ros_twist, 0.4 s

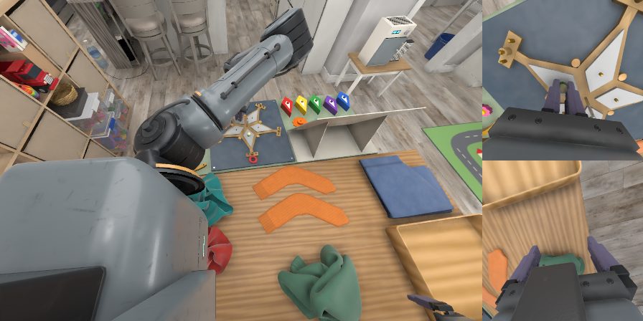R 628 -158 146, 14 2 -99, -2 -100 -2, 94. L 196 664 40, 0 0 -100, 90 -44 0, 15. Base. Head 86 63. Camera 165 63 706, 3 45 -89, 100 -7 0

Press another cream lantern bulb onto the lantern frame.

right_twist: {linear: {x: 0.000, y: 0.000, z: 0.000}, angular: {x: 0.00, y: 0.00, z: 0.00}}
right_gripper: {position: 0.094}
left_twist: {linear: {x: 0.000, y: 0.000, z: 0.011}, angular: {x: -0.01, y: 0.00, z: 0.00}}
left_gripper: {position: 0.030}
cmd_vel: {linear: {x: 0.000, y: 0.000}, angular: {z: 0.000}}
head: {pan: 0.00, tilt: 0.00}
